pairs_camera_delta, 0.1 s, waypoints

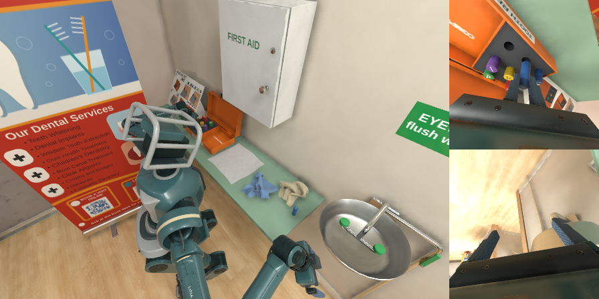R 292 396 663, 60 60 52, 7 -69 72, 110. L -214 -188 1418, 19 29 94, -95 -20 26, 19. Base. Camera 935, -4 -73 -69

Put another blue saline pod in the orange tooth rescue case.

R: position x=+1 y=+0 z=+1 rotation rx=-0.1 ry=-0.3 rz=-0.2 | L: position x=+2 y=-1 z=+1 grip=-5 | base forward=+1 left=+0 turn_left=+0.0
